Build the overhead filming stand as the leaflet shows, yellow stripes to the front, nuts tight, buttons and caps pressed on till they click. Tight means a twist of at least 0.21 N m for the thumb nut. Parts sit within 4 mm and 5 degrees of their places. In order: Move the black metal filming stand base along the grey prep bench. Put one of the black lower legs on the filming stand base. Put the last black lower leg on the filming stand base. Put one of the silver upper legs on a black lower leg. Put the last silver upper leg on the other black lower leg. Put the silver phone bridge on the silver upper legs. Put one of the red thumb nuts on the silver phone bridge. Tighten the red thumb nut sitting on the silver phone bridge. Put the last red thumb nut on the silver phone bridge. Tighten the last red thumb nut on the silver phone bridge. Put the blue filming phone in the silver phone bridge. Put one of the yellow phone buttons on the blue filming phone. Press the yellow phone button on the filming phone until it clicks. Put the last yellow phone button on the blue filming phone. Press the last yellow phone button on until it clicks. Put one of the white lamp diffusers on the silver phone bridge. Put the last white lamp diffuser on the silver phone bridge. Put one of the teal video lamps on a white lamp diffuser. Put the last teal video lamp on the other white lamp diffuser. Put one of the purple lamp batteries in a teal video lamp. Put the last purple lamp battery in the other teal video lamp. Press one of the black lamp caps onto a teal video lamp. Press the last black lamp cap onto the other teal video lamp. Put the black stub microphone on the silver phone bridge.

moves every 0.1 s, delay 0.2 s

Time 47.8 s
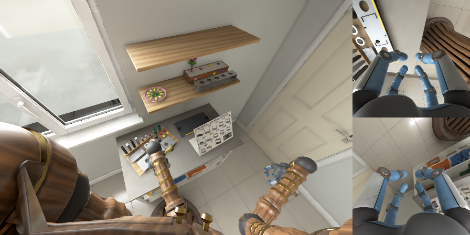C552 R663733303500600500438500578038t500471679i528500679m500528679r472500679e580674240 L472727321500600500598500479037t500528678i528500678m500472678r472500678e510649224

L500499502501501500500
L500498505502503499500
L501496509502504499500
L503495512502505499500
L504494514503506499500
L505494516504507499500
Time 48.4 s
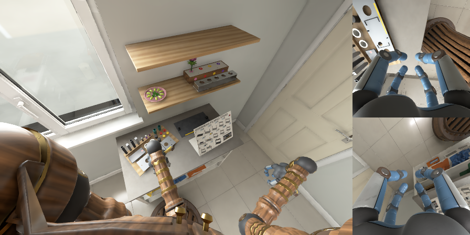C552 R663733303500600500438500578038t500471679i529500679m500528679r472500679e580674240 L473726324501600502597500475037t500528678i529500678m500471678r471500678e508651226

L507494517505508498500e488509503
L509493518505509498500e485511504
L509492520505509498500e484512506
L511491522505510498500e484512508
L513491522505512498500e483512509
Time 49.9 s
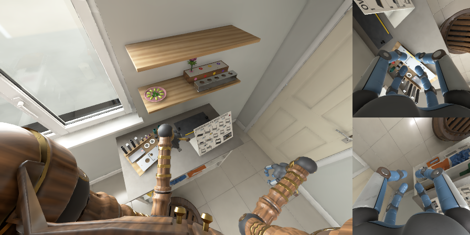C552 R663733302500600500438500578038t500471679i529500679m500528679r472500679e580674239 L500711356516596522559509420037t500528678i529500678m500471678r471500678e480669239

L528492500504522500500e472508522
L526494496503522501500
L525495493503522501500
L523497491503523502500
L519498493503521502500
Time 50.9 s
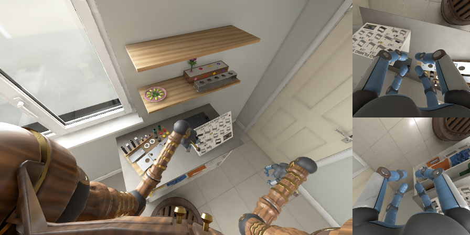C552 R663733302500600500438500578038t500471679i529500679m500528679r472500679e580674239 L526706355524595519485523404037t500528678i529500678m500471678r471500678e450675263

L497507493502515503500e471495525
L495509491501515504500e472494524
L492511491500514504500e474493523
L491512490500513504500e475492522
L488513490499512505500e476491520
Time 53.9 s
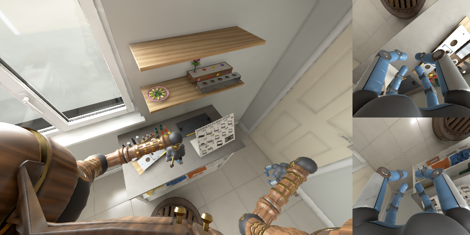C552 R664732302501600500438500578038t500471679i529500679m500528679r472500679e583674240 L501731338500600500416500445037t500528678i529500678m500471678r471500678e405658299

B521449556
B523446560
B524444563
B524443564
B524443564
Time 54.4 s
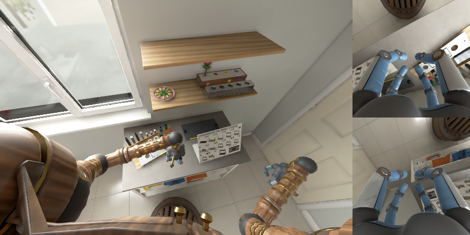C552 R664733303500600500438500578038t500471679i529500679m500528679r472500679e581674240 L500731338500600500416500445037t500528678i529500678m500471678r471500678e403658299

B524444563
B523447560
B520451555
B518456549
B515462542
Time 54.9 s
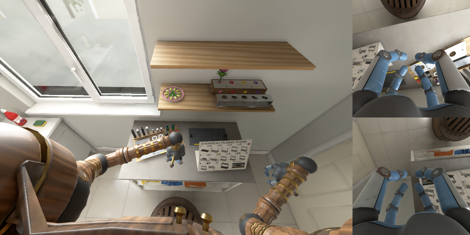C552 R663733302500600500438500578038t500471679i529500679m500528679r471500679e580674240 L500731338500600500416500445037t500528678i529500678m500471678r471500678e403658299

B512469534
B509477526
B506485517
B502493507
hold
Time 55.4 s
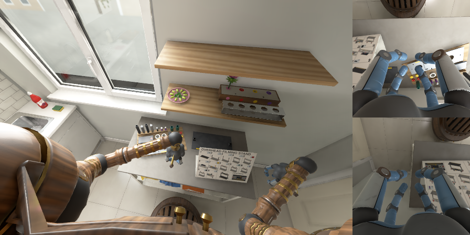C552 R662733302500600500438500578038t500471679i529500679m500528679r471500679e579674239 L499731337500600500416500445037t500528678i529500678m500471678r471500678e402658298

hold
hold
hold
hold
hold
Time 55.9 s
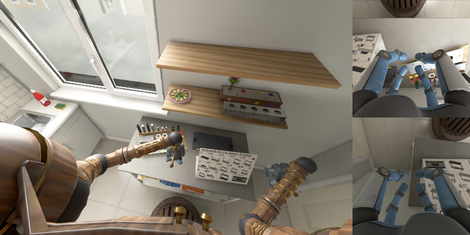C552 R664732302500600500438500578038t500471679i529500679m500528679r471500679e581674239 L500731337500600500416500445037t500528678i529500678m500471678r471500678e404658299

hold
hold
hold
hold
R499498499 L499499499
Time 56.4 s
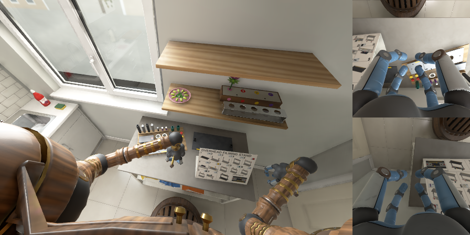C552 R663733302500600500438500578038t500471679i529500679m500528679r471500679e580674239 L500731337500600500416500445037t500528678i529500678m500471678r471500678e403658299

Re503505501 Le501505502
Re503510501 Le501509502
Re503513502 Le500513503
Re504515502 L499498499e500514503
Re505517502 Le501517504
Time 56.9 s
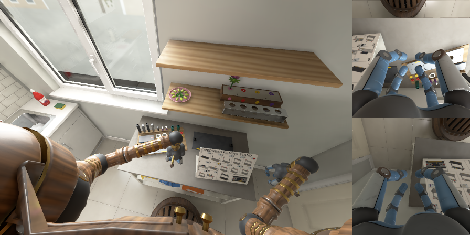C552 R664730302500600500438500578038t500471679i529500679m500528679r471500679e581675239 L500728337500600500416500445037t500528678i529500678m500471678r471500678e403658299

Re506518502 Le501518504
Re507518502 Le502518504
Re507518503 Le502518504
Re507517503 L499500499e502517504
Re507515503 Le502515504
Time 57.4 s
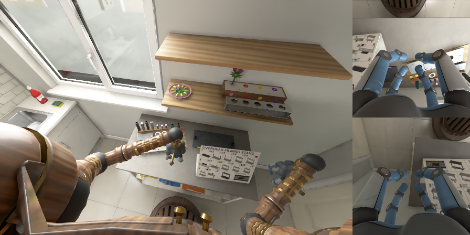C552 R663721302500600500438500578038t500471679i529500679m500528679r471500679e582673240 L500718337500600501416500445037t500528678i529500678m500471678r471500678e403657301

Re506512502 Le502513504
R499500499e505509502 L499501499e502510503
Re503505502 Le502506502
hold
hold
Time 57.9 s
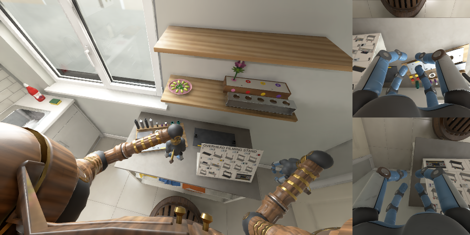C552 R663712302500600500438500578038t500471679i529500679m500528679r471500679e585673241 L500710337500600500416500445037t500528678i529500678m500471678r471500678e403656302

R499500500 L500500500
R502502505 L501503503500503500500
R506505511 L503507508500505500500
R510508518 L506513515500508500500
R514511524 L510516520500512500500
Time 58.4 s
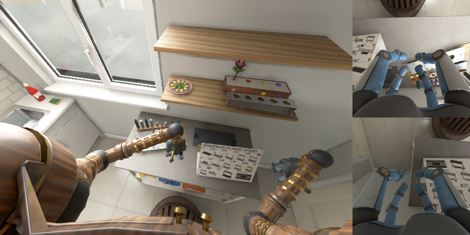C552 R665713305500600500438500578038t500471679i529500679m500528679r471500679e587672242 L501712340499600500414500449037t500528678i529500678m500471678r471500678e405656304

R518513530 L512519524500514499500
R519514532 L512521527500515499500
R516512527 L512522527501516499500
R512509521 L512522527501516499500
R507505514 L511522528501516499500
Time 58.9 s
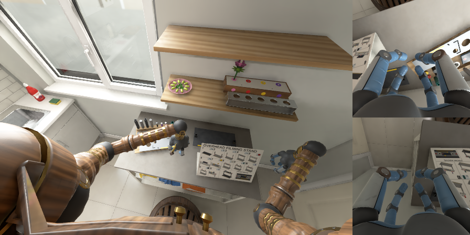C552 R674721320499600499438500578038t500471679i529500679m500528679r471500679e599668249 L507723352499600499404499473037t500528678i529500678m500471678r471500678e410651315

R503502508 L511521527501516499500
R501500503 L510518523501513499500
L508514517501510499500
R499499498500500500500 L504509512501507499500
L501505507501504499500
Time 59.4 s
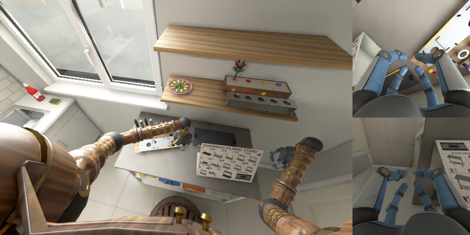C552 R677723325500600500438500578038t500471679i529500679m500528679r471500679e602666252 L514734366499600500400499499037t500528678i529500678m500471678r471500678e420647325

L500502502500502499500
hold
hold
hold
Re506498498
Re510497494
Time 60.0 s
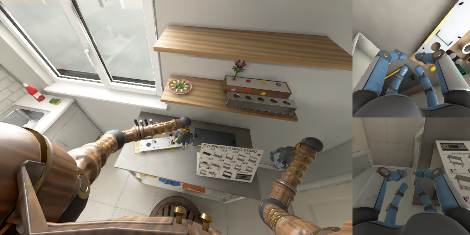C552 R677723324500600500438500578038t500471679i529500679m500528679r471500679e602666252 L515735368500600499400500503037t500528678i529500678m500471678r471500678e421646326

Re512497492
Re513497491
Re514496491
R499498500e514495491 L498499500
Re515494491
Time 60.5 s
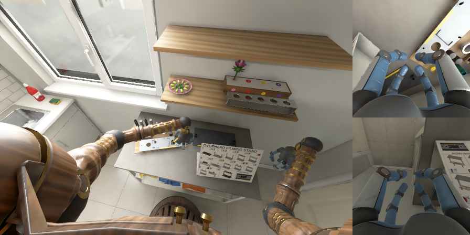C552 R677723324500600499438500578038t500471679i529500679m500528679r471500679e607665247 L515735368500600500400500503037t500528678i529500678m500471678r471500678e420646326

Re515494490
Re516493489
Re517492489
Re518491489
Re519490489
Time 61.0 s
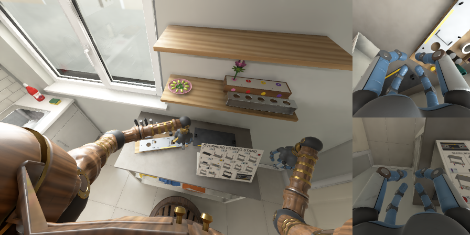C552 R677723325500600500438501578038t500471679i529500679m500528679r471500679e613663242 L515735368500600500400500503037t500528678i529500678m500471678r471500678e420646326

Re520490489
Re520488490
Re521487490
Re522485490
Re523484491
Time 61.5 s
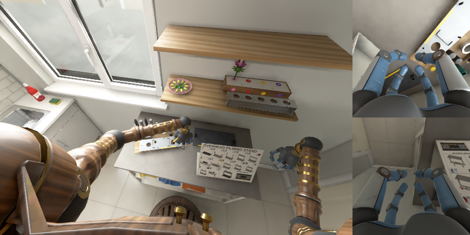C552 R677723325500600499438501578038t500471679i529500679m500528679r471500679e622658235 L514735368500600500400500503037t500528678i529500678m500471678r471500678e420646326

Re523482491
Re523481492
Re524480493
Re524479495
Re524478496
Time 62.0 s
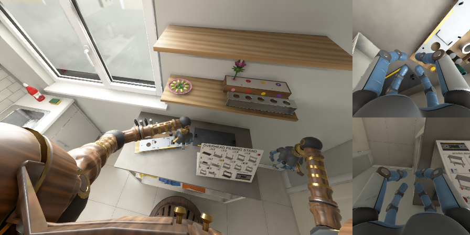C552 R676723325500600499438501578038t500471679i529500679m500528679r471500679e636648228 L514735368500600500400500503037t500528678i529500678m500471678r471500678e420646326

Re523476497
Re523475499
Re522474500
Re522473502
Re522472504
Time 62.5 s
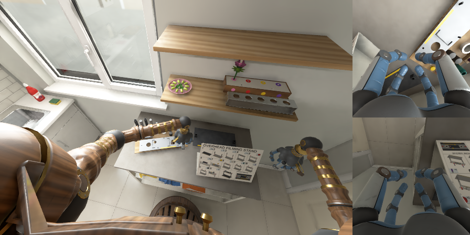C552 R676723325500600499438501578038t500471679i529500679m500529679r471500679e646638225 L514735368500600500400500503037t500528678i529500678m500471678r471500678e420646326

Re520472505
Re519471507
Re518470509
Re517471511
Re512478509
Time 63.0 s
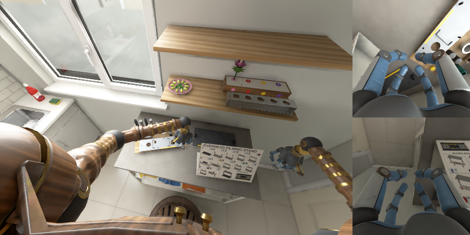C552 R676723325500600500438501578038t500471679i529500679m500529679r471500679e657622226 L514735368500600500400500503037t500528678i529500678m500471678r471500678e420646326

hold
hold
hold
hold
L499499499
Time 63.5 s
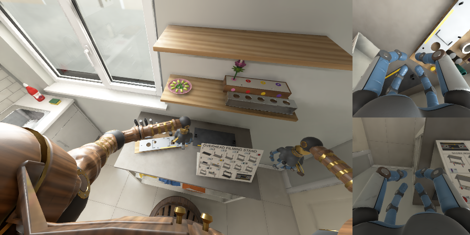C552 R676723325500600500438500578038t500471679i529500679m500529679r471500679e663613228 L514735368500600500400500503037t500528678i529500678m500471678r471500678e420646326

hold
Re501502503 Le501501504
hold
Re502504501 Le500505504
R499497499e503505501 Le500507504
Re503506501 Le500508504
Re502506501 Le500507504
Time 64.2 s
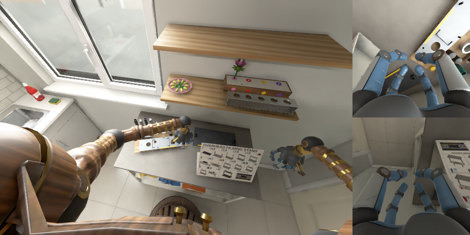C552 R676720325500600500438500578038t500471679i529500679m500529679r471500679e664612227 L514732368500600500400500503037t500528678i529500678m500471678r471500678e419646327

Re502507501 Le500509504
Re503508501 Le500510504
Re503508501 Le500511505
Re504509500 L499498499e500512505
Re504510500 Le500513506
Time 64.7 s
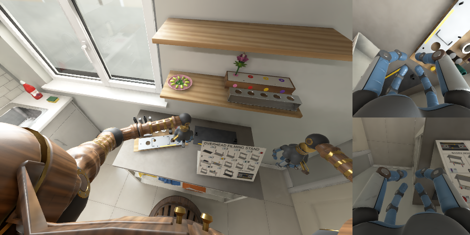C552 R676713325500600500438500578038t500471679i529500679m500529679r471500679e665609226 L514725368500600500400500503037t500528678i529500678m500471678r471500678e418644329

Re504510500 Le500513506
Re504510501 Le500513506
Re503511501 Le500513506
Re503511501 Le500513506
Re504510501 Le501513506
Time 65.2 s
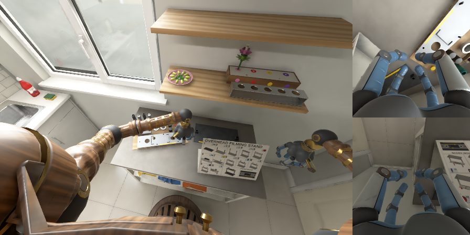C552 R676702325500600500438500578038t500471679i529500679m500529679r471500679e667604224 L514715368500600500400500503037t500528678i529500678m500471678r471500678e416641331

R499498499e504510501 Le501514506
Re503511501 Le501514507
Re503511501 Le501514507
Re503511501 Le501514507
Re503511502 Le501514507
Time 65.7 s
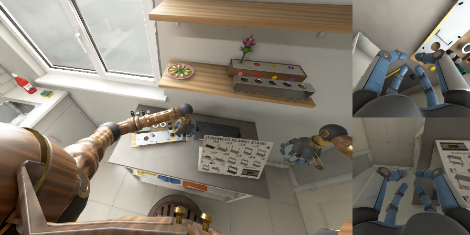C552 R676693325500600500438500578038t500471679i529500679m500529679r471500679e669598223 L514705368500600500400500503037t500528678i529500678m500471678r471500678e416638334

Re503511502 Le502514507
Re503511502 Le502513507
Re503511502 Le502513507
Re503511502 Le502513507
Re503511502 Le502513507
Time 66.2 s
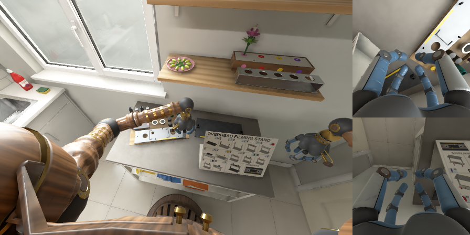C552 R676681325500600500438500578038t500471679i529500679m500529679r471500679e670592221 L514693368500600500400500503037t500528678i529500678m500471678r471500678e415634337

Re503511502 Le502513507
Re502511503 L498500499e503513507
Re502510503 L499500499500500500500e503512507
Re502510503 Le503512507
R498500499e502510503 L499500499e503512507
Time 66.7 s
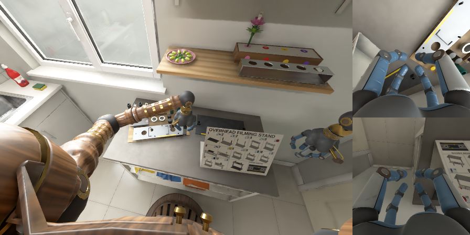C552 R676670325500600500438500578038t500471679i529500679m500529679r471500679e672587221 L514682368500600500400500503037t500528678i529500678m500471678r471500678e415630340

Re502510503 Le503512507
Re502510503 Le504511507
Re502509503 Le503510507
Re501507503 Le503507506
Re501506504 Le503506504
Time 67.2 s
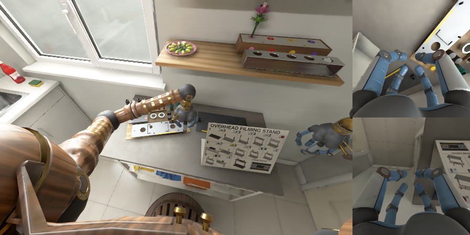C552 R676659325500600500438500578038t500471679i529500679m500529679r471500679e673581220 L515671368500600500400500503037t500528678i529500678m500471678r471500678e416626343

Re501506504 Le503505503
R499500499e501505504 L498501499e503505503
Re501504503 Le502504503
hold
hold
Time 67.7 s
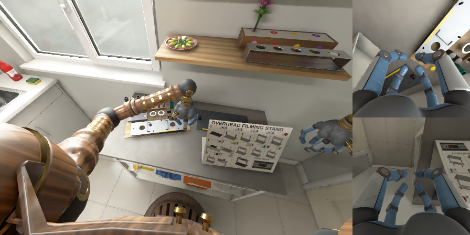C552 R676652325500600500438500578038t500471679i529500679m500529679r471500679e673577220 L514665368500600500400500503037t500528678i529500678m500471678r471500678e417624345

hold
hold
R501505505 L502502504500501500500e503496505
R505511512 L505505509500502500500e504489510
R508518519 L508508515500503500500e504482513
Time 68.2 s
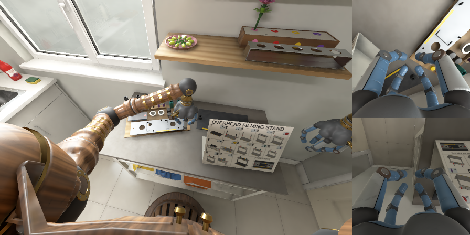C552 R677652326500600500438500578038t500471679i529500679m500529679r471500679e673577221 L515664369500600500400500504037t500528678i529500678m500471678r471500678e417622346

R510522525 L511509520500503499500e506475516
R511525531 L513510523500504499500e510474516
R511525536 L515511525501505499500e516483512
R508522540501502499500 L517512524501505499500e521492508
R505520542501504499500 L519512523501505499500
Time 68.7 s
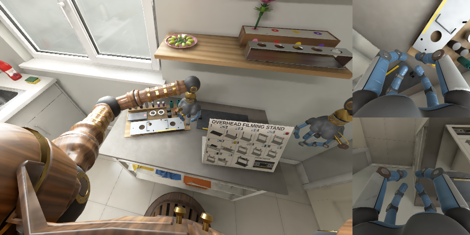C552 R682663339499600499438500578038t500471679i529500679m500529679r471500679e673582233 L521669379500600499400500510037t500528678i529500678m500471678r471500678e420613352

R502516544501509498500 L520511523501505499500
R497513544501514498500 L521511522501505499500
R491510543501515499500e486506548 L522511520
R485510540501515499500e485505545 L523510519
R477508535501515498500e485506538 L524509518
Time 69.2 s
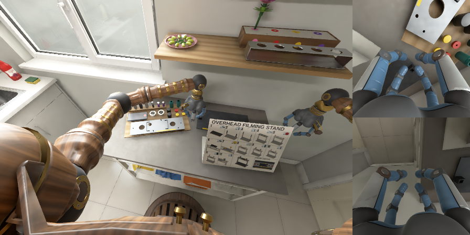C552 R683674364499600499453500588038t500471679i529500679m500529679r471500679e667588262 L533677393500600499402500519037t500528678i529500678m500471678r471500678e435609356

R469506529501515499500e485509532 L525509518
R462504523501515499500e487508525 L522508514e534499500
R457504518501516499500e489507521 L518506511e528502498
R452503515501516500500e489509519 L511504506
R450503513500516500500e488509518 L506501504
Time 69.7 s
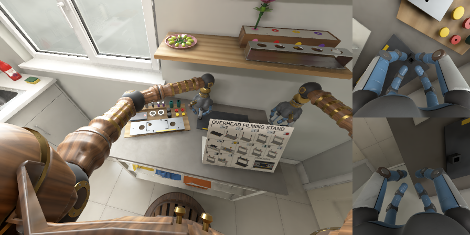C552 R668678379500600500478500598038t500471679i529500679m500529679r471500679e661591274 L545681401500600499402500519037t500528678i529500678m500471678r471500678e449607357

R449504511500516500500e487511519 L502500501
R451505510500516500500e487510517
R458505507501514500500e489509514
R467504504500511500500e490508512 L499499499500500500500
R477503502500508501500e492506510 L499499499
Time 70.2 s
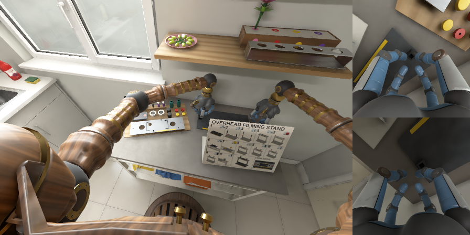C552 R643681386501600500509500600038t500471679i529500679m500529679r471500679e656595282 L548682403500600500402500519037t500528678i529500678m500471678r471500678e454607357

R486501501500504501500
R493499500500502500500
hold
hold
hold
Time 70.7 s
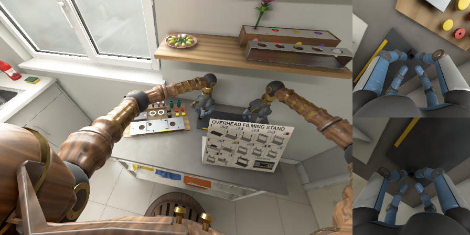C552 R634682387500600500519500598038t500471679i529500679m500529679r471500679e654597285 L548682403500600500402500519037t500528678i529500678m500471678r471500678e454607357

R499502499 L498503499
R498506498 L498507499
R498510498 L498510499
R499512499 L498512499
R498514499 L498514498
R498514499501499501500 L498514498
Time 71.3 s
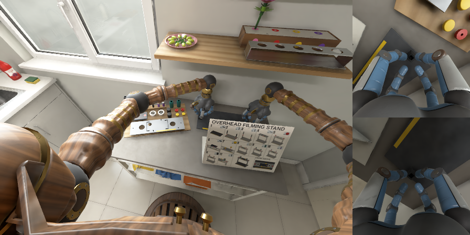C552 R634685387500600500519500598038t500471679i529500679m500529679r471500679e653598285 L548685403500600500402500519037t500528678i529500678m500471678r471500678e454608356

R499512499 L499512499
R500509498 L499510499
R498507499 L499507499
R498504499 L499504499
R499501499
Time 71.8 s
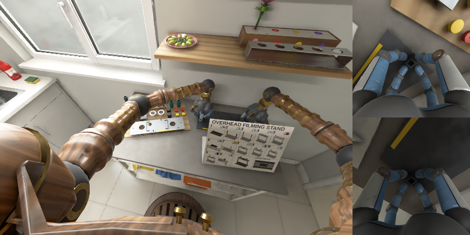C552 R634692386499600500518500598038t500471679i529500679m500529679r471500679e652603284 L548692403500600500402500519037t500528678i529500678m500471678r471500678e455612354

L499500499
Rt500503500i497500500m500497500r503500500 Lt500498500i498500500m500502500r502500500
Rt500509500i492500500m500492500r508500500 Lt500493500i493500500m500507500r507500500
Rt500510500i491500500m500491500r509500500 Lt500489500i489500500m500511500r511500500
Rt500507497i489500495m500489495r511500495 Lt500495500i494500500m500506500r506500500
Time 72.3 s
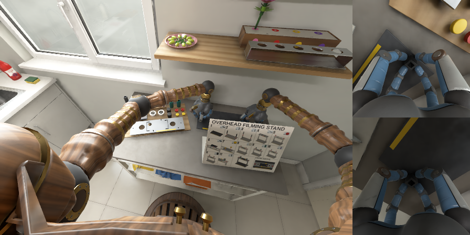C552 R634694386499600500518500598037t500472679i528500679m500528679r472500679e651604284 L548694403500600500402500519037t500528678i529500678m500471678r471500678e455612354

Rt500516490i475500485m500475485r525500485 Lt500494497i490500495m500510495r510500495
Rt500525483i464500474m500465474r535500475 Lt500484489i475500484m500523485r522500485
Rt500520488i471500481m500472482r528500482 Lt500478485i467500477m500531478r529500479
Rt500518489i473500483m500474484r525500484 Lt500482489i473500482m500524484r523500485
Lt500480487i470500479m500528481r526500482
